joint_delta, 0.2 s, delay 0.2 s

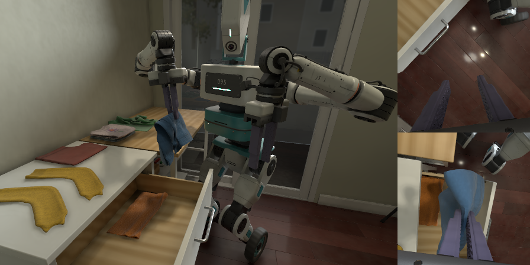R joints 102 17 -77 89 -72 101 47, 416 -9 968, -7 12 -99, -50 85 14, 10. L joints 90 69 -70 112 98 -108 -51, 395 340 911, 0 0 -100, -100 9 0, 50. Torso joints 241. Base. Camera 865 552 1163, -68 -65 -34, -70 72 3

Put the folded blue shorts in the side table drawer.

R469412477405466454479496 B500500500
